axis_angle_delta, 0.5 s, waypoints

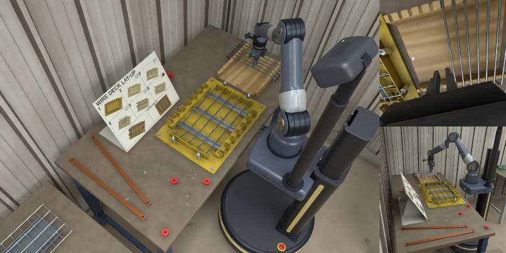R 431 -357 950, 0 1 -100, 8 -100 -1, 16. Base. Camera -86 917 2220, 35 -46 -81, -80 -60 0

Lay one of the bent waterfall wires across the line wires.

position: 0.9 -3.1 -1.2; rotation: -0.10 -0.08 -0.99 4.5
base: 0.0 0.0 0.0
